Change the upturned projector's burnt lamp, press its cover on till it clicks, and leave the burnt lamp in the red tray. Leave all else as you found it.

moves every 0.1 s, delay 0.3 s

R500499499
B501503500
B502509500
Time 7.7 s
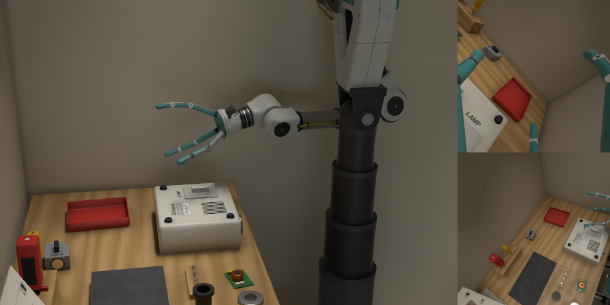C522 R461663683407519468464473589175t500404700i583548700m417548700e616650726

B505518500
B508528500
B510538500
B512547500
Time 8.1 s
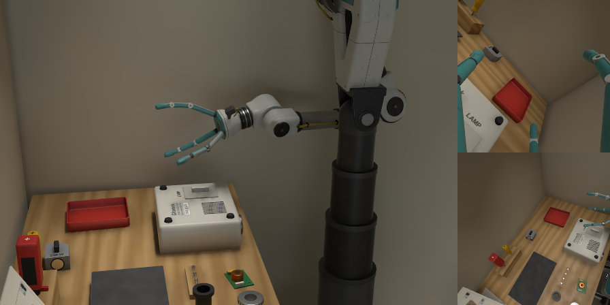C522 R460663681407519468463474589175t500404700i583548700m417548700e616650724

B514553499
B516559499
B517563500
B519566500
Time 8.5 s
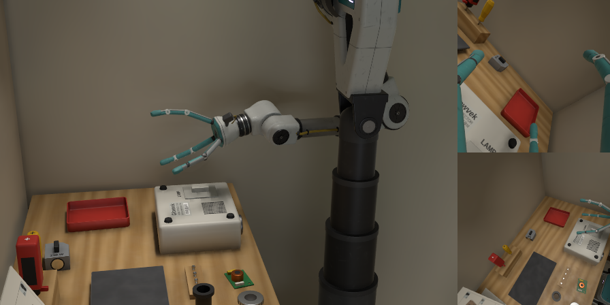C522 R459662664407519468463473589175t500404700i583548700m417548700e614650708

B519568500
B519570499
B519570499
B519568500
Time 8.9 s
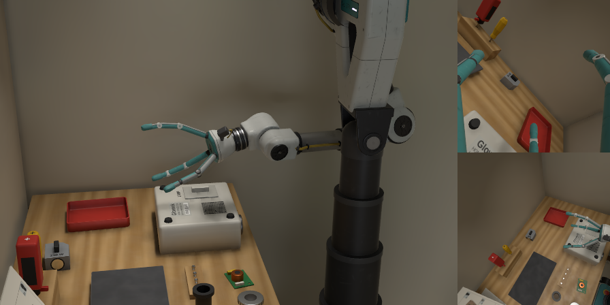C522 R455662636407519468464473589175t500404700i583548700m417548700e611650682

B517564500
B516560500
B515554499
B513547500
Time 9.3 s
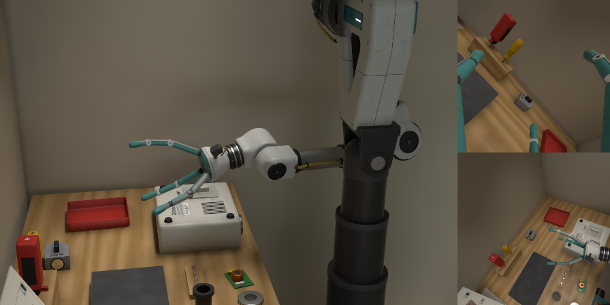C522 R452662607407519468464473589175t500404700i583548700m417548700e607650653

B511539500
B508531500
B506521500
B503511500
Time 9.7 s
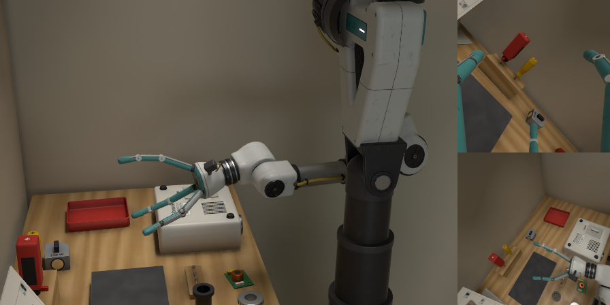C522 R449662585407519468464473589175t500404700i583548700m417548700e605650631

hold
hold
hold
hold
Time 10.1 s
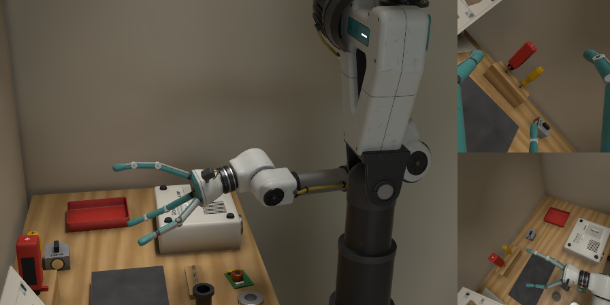C522 R448662576407519468464473589175t500404700i583548700m417548700e603650621

hold
hold
R501500506501501497500t500505500i495497500m505497500
R500502518501502492500t500511500i491495500m509495500
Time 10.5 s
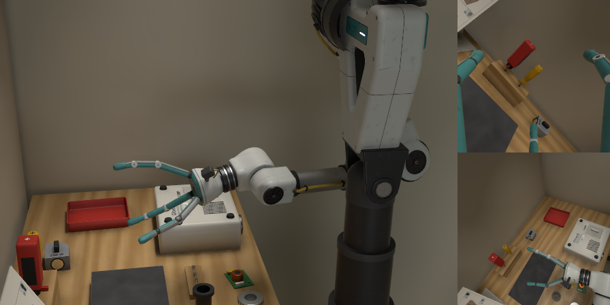C522 R448663578407519468464474589175t500404700i583548700m417548700e603650621

R500505536501503486500t500512500i490494500m510494500
R500507551501504481500t500511500i491495500m509495500
R502509562501506477500t500511500i490495500m510495500
R504510567502507476500t500511500i491495500m509495500e479492567
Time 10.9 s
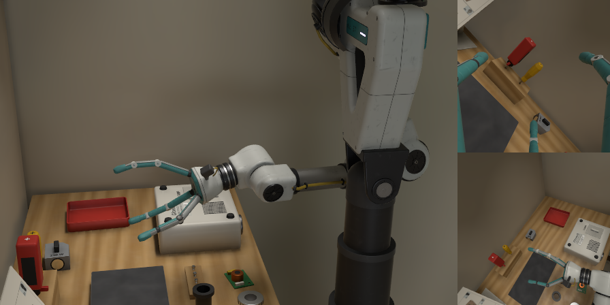C522 R448663581408523469464474590161t500413700i575543700m425543700e603650622

R506511569502507475500t500511500i491494500m509494500e478488567
R508510570502507475500t500511500i491494500m509494500e477484567
R510509570502508475500t500511500i490494500m510495500e477480564
R513509570502508474500t500511500i490495500m510495500
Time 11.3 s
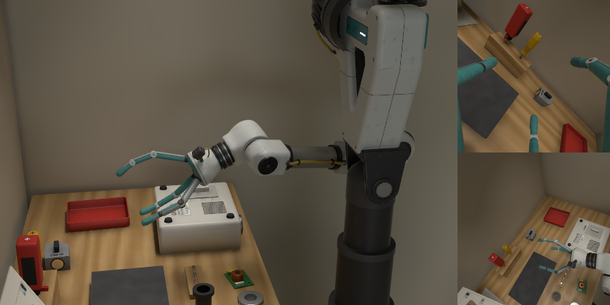C522 R449668600414543474464482592132t500428700i563537700m437537700e599649639

R515509569502508474500t500511500i490495500m510494500
R516508569503508474500t500511500i490494500m510494500
R518507568503508474500t500512500i490494500m510494500
R520507568503508474500t500512500i490494500m510494500e479467550
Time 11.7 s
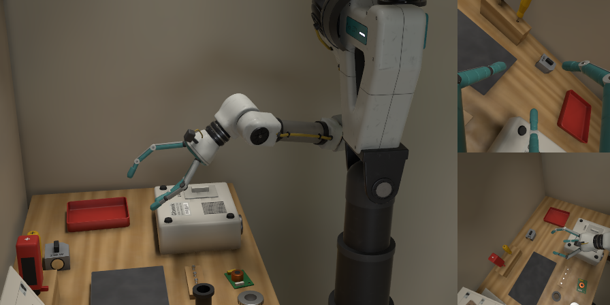C522 R453673622426565481468491594102t500443700i550529700m450529700e593644659

R522507567503508473500t500512500i490494500m510494500e479465547
R524507567503508473500t500512500i489494500m511494500e479465543
R526507566504508472500t500513500i489494500m511494500
R528508564504507471500t500513500i489494500m511494500
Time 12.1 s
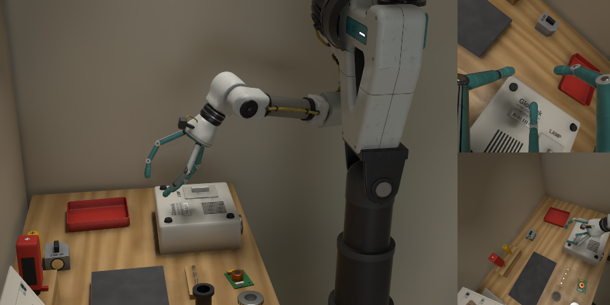C522 R461677644445583488474497596071t500460700i537521700m463521700e587635675

R529509560505506470500t500506500i491494500m509494500
R529509555505505471500t500503500i495497500m505497500
R525508544505504475500t500504499i496498499m504498499
R520507532504503480500t500501500i499499500m501500500
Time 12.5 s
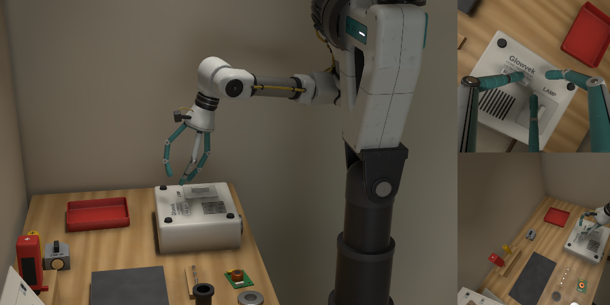C522 R470681665471595494481500598038t500477700i523513700m477513700e581625688

R513504519
R507502509502501493500
hold
hold
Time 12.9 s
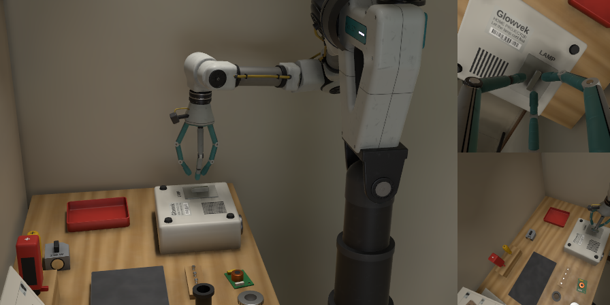C522 R480684679496600499485501599030t500479700i519511700m481511700e574618695

R501499499
hold
hold
hold
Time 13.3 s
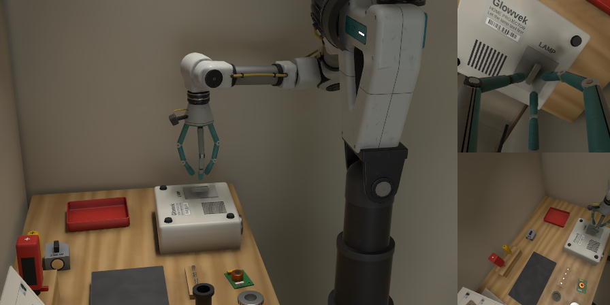C522 R481685680500600500486500599031t500478700i519511700m481511700e572616696

R501498499
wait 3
R501506499500499500500
R502514500
R502522500
R502524500500499501500e503503498
R501522500
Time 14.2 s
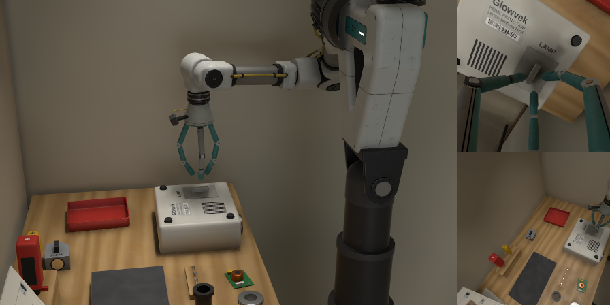C522 R481686680500600500486500599031t500478700i519511700m481511700e572616696

R501518500
R501512500
hold
hold
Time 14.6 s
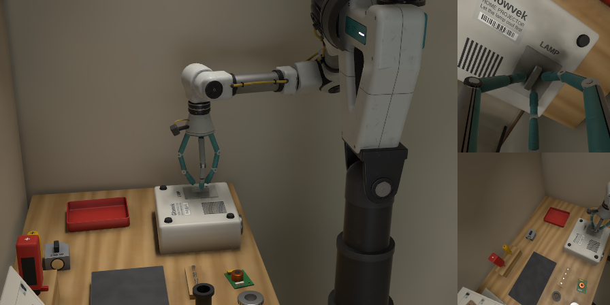C522 R481693681500600500485500599031t500478700i519510700m481511700e572618695

hold
hold
Rt500515500i488494500m510494500
Rt500517499m512493500
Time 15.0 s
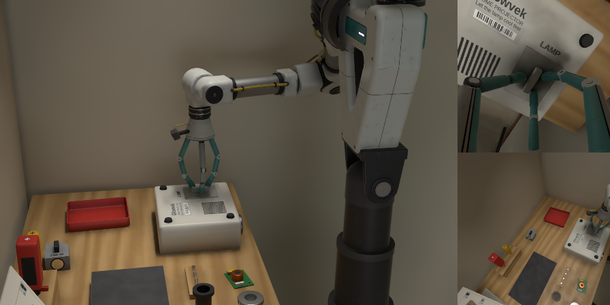C522 R481695681500600500485500599031t500478700i519510700m481511700e573618695

Rt500513499
Rt500518495i493494498m507495498
Rt500524493i491490497m510491497
Rt500526490i488487495m512488495
Rt500529488i487483493m514484494
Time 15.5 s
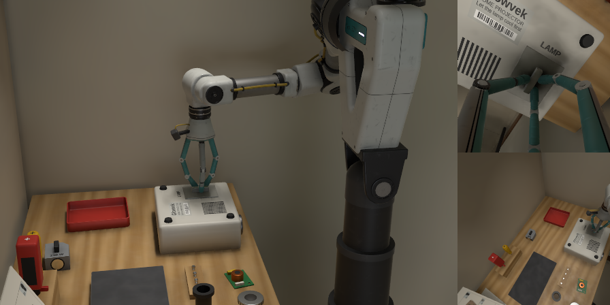C522 R481695681500600500485500599014t500487701i510508701m489508701e573618695

Ri485480490m515480491
R500499501501500500500i486477490m516478490
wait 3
R501492500
R500484500
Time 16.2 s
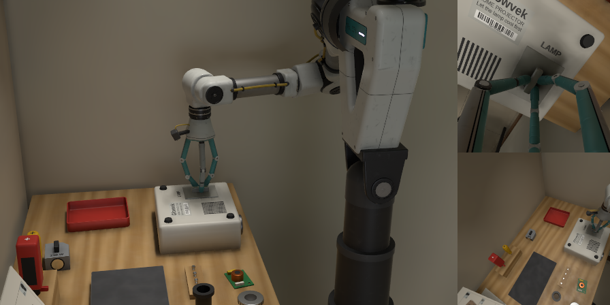C522 R482695681500600500485500599010t500488701i509507700m491507701e572618695

R500477500
R501475500
R501482498
Rt500514495i503496501m492495501
Rt500508496i503501501m491500502
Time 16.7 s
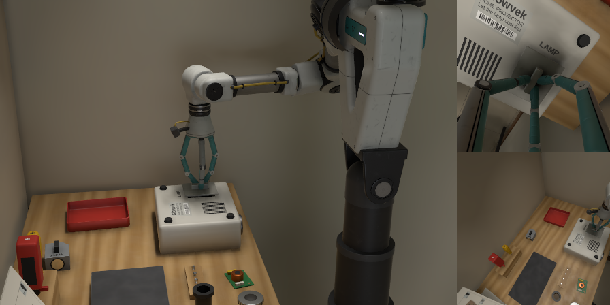C522 R481692681500600500485500599007t500488701i506507699m495507699e572617695

Rt500503498i501503500m495501501
R501498499t500499501i499501500m501501500
Rt500496502m503501500
Ri498500500
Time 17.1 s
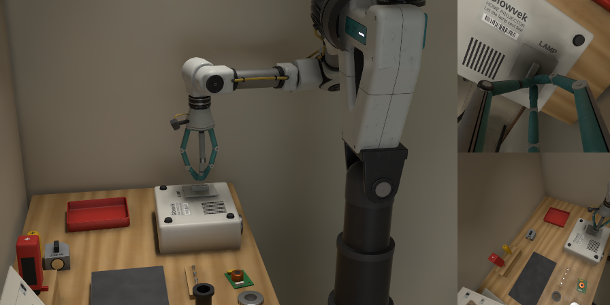C522 R481688681500600500485500599002t500498698i509503700m490503700e572617696

R501499499t500485501i512508499m488508499
Rt500483501
Rt500486501i510506500
Rm497502500
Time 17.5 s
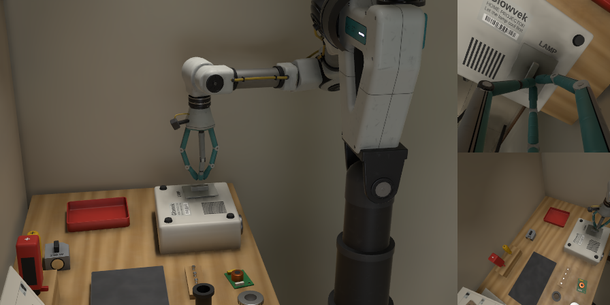C522 R481688681500600500484500599003t500497698i509504700m491504700e572616696

hold
hold
hold
hold
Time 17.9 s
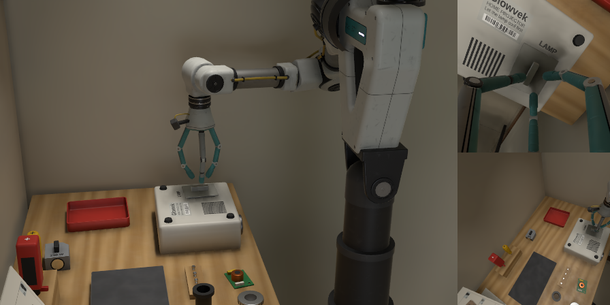C522 R481688681500600500484500599034t500478700i521512700m479512699e572616696

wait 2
R500505497500497500500t500501499i499500499
R499512495500495500500t500505498i493496498m506497498
R499517495t500499500i498499500m501500500
R499518496500497500500t500502500i497499500m503498500
R500513498t500497501i502501501m499500501
Rm500500501
R501502499
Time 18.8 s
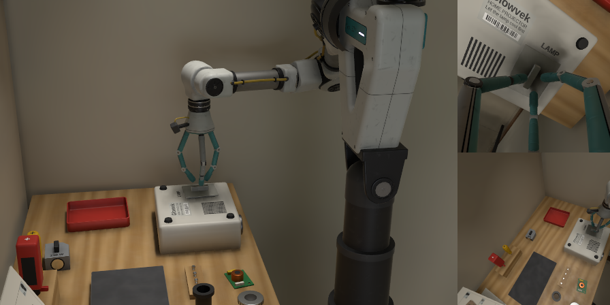C522 R481691680500600500481500598027t500481699i517510698m482510698e572617696

hold
hold
hold
Rt500509500i493496500m508496500
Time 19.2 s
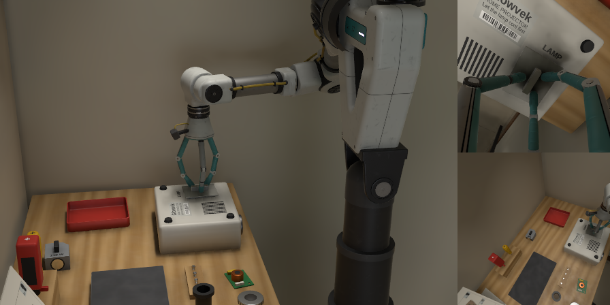C522 R481694680500600500480500598031t500478699i518511699m481511700e571618695

hold
hold
Rt500503500i497498500
Rt500504499i496497500m502497499
Rt500505499i495496500m503496499
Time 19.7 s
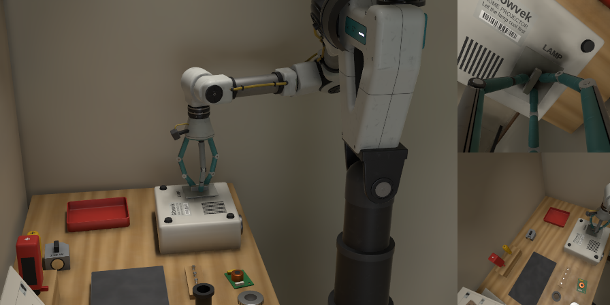C522 R481694680500600500480500598018t500485700i514508700m487508700e572618695

Rt500506498i495495498m503495498
Rt500507498m503495498
Rt500508498i496495497m503494498
hold
hold
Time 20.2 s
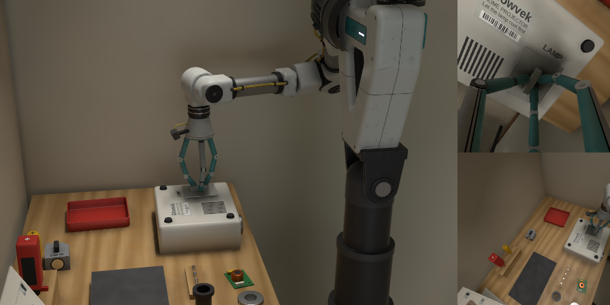C522 R481694680500600500480500598014t500486700i511507700m488507700e572618695

R501492499
R500486499
R500481499
R501481499
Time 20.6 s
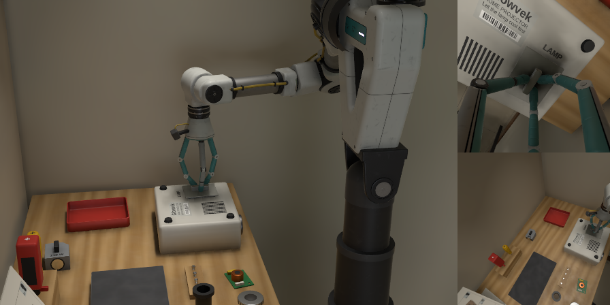C522 R481694680500600500480500598014t500486700i510507699m488507699e572618695

R501486499
hold
hold
hold
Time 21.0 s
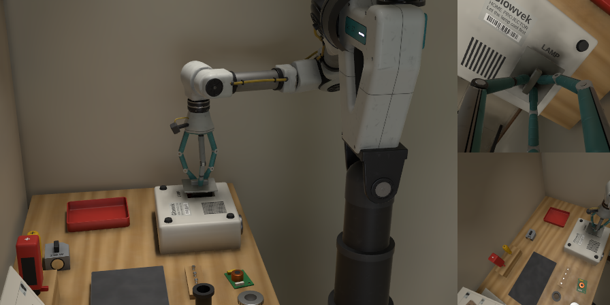C522 R481690680500600500480500598014t500486700i510507699m488506699e572617696

hold
R501498490499500499500
R502498479e496501499
R504498462498500499500e494504497
R505499450497501499500e492508495
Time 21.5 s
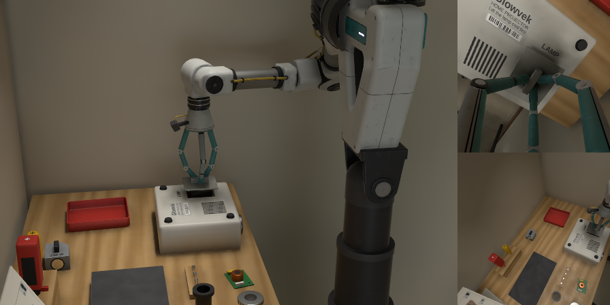C522 R481689680500600500480500598014t500486700i510507699m488506699e572616696

R506499445496501499500
R506500447496501499500
R505505459497501499500
R504511472
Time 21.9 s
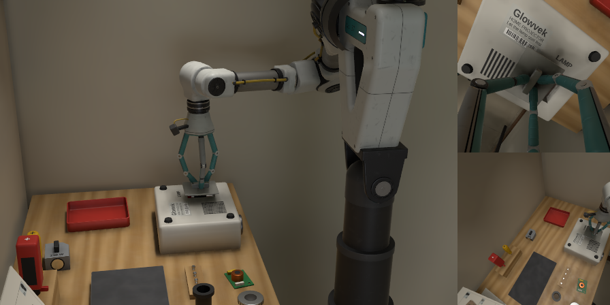C522 R482689667501600497480503598014t500486700i510507699m488506699e569618695

R503515485
R501514493
R501510497
hold
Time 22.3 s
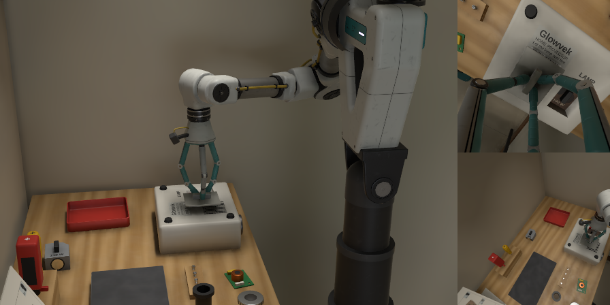C522 R483690657502600495481505598014t500486700i510507699m488506699e567621693

hold
hold
hold
R501499499t500494500i509505500m493504500
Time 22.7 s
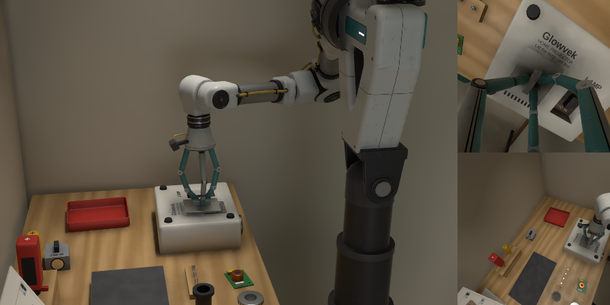C522 R483694656502600495481506598014t500486700i510507699m488506699e567623692

Rt500490500i515509500m487507500
Rt500487499i515509499m484509499
Rt500497500i506503500m495503500
Rt500505500i497498501m503499501
Rt500508500i495496501m506497501
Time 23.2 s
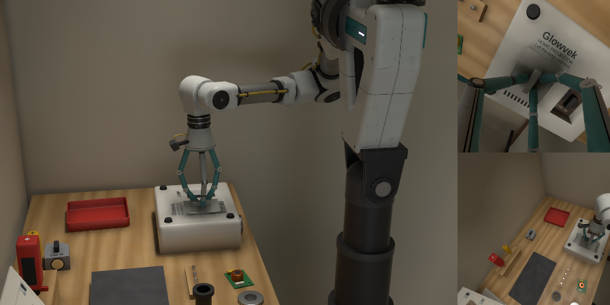C522 R483694656502600495481506598029t500480700i518511699m482510699e567623692

Ri496497500m505498500
Ri498498500
hold
hold
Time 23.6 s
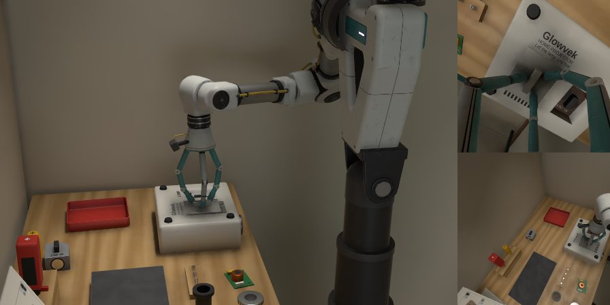C522 R483694656502600495481506598034t500480700i521513700m478512700e567623692

R501490499
R501483500
R500478507
R499480516501501500500
R498485531502502501500
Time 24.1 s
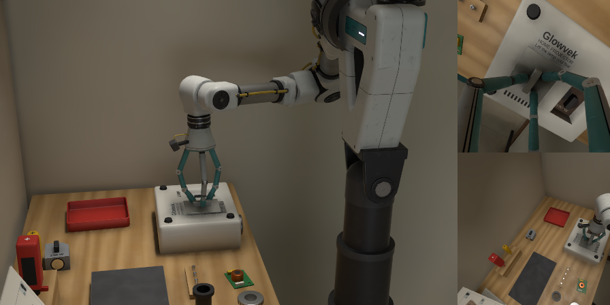C522 R483694655502600495481506598029t500482700i519511700m481511700e567623692

R497491545503502501500
R496496553503502501500
R496500554504502501500
R497508544
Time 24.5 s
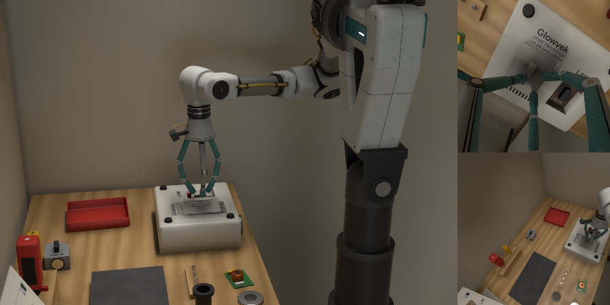C522 R483688660502600495482505598029t500482700i519511700m481511700e568621694

R498515532503501501500
R500521519502501501500e504499500
R500521509
R500516503
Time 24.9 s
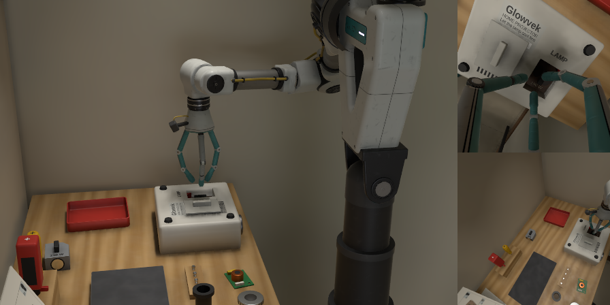C522 R481688676501600498484502599029t500482700i519511700m481511700e571617695

hold
hold
R501500499
hold
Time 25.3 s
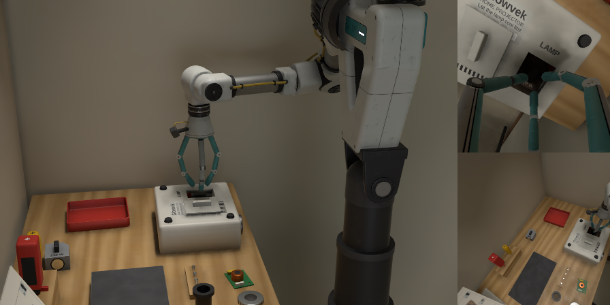C522 R481694681500600500485500599029t500482700i519511700m481511700e572618695

hold
R501504499
R501509499
R501513500
R500514500
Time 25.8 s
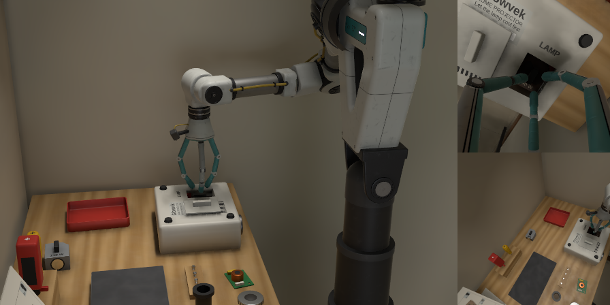C522 R481695681500600500485500599029t500482700i519511700m481511700e572618695

R500514500
R501513499
R501509499
hold
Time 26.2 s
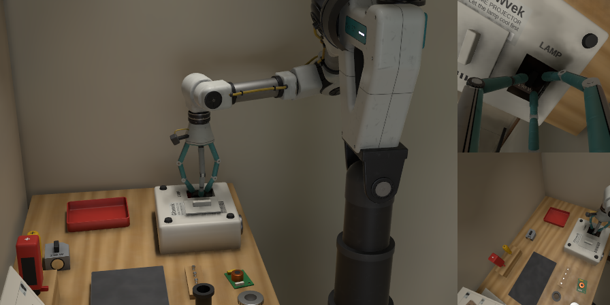C522 R481699681500600500485500599029t500482700i519511700m481511700e572619694

hold
hold
hold
Rt500509500i490494500m510494500
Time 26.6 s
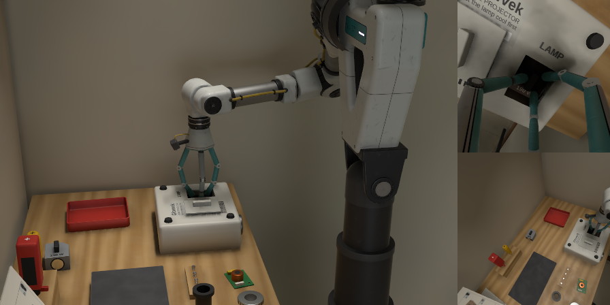C522 R481702681500600500485500599029t500482700i519511700m481511700e572620694

hold
Rt500510500m507496500
Rt500513498i494496499m505496499
Rt500517496i493494498m506494498
Rt500520493i491492497m508492497
